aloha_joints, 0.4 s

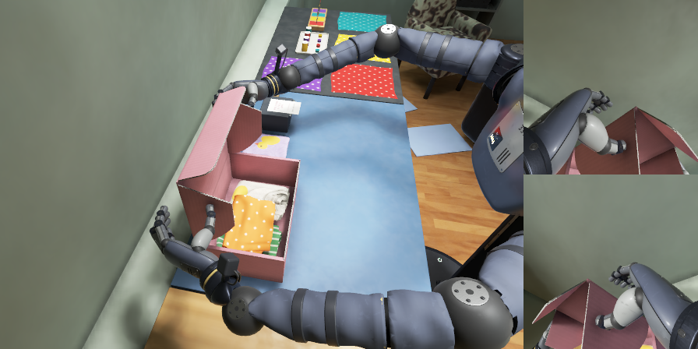R joints 88 27 -106 57 46 21 139, 772 -46 1072, 12 99 -3, 99 -12 0, 72, tips 15 3 124, 21 90 126, 4 90 125, -13 91 122, -27 88 109. L joints 90 45 -113 47 34 40 154, 770 306 1071, 27 -96 -4, -96 -27 0, 72, tips 15 -3 124, 21 -90 125, 4 -90 125, -13 -91 122, -27 -91 109. Torso joints 654. Base. Camera 551 648 1588, 14 -66 -73, -98 -19 -1
[1.569, 0.780, -1.969, 0.813, 0.596, 0.696, 2.696, 0.75, 0.015, -0.003, 0.124, 0.021, -0.090, 0.125, 0.004, -0.090, 0.125, -0.013, -0.091, 0.122, -0.027, -0.091, 0.109, 1.543, 0.467, -1.853, 0.991, 0.794, 0.373, 2.430, 0.75, 0.015, 0.003, 0.124, 0.021, 0.090, 0.126, 0.004, 0.090, 0.125, -0.013, 0.091, 0.122, -0.027, 0.088, 0.109, 0.654, 0.000, 0.000, 0.000]

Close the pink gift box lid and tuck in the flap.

[1.579, 0.769, -1.977, 0.853, 0.620, 0.668, 2.670, 0.75, 0.015, -0.003, 0.124, 0.021, -0.090, 0.125, 0.004, -0.090, 0.125, -0.013, -0.091, 0.122, -0.027, -0.093, 0.108, 1.539, 0.437, -1.842, 0.985, 0.794, 0.353, 2.418, 0.76, 0.016, 0.003, 0.125, 0.021, 0.089, 0.126, 0.004, 0.091, 0.125, -0.013, 0.091, 0.122, -0.028, 0.092, 0.108, 0.654, 0.000, 0.000, 0.000]
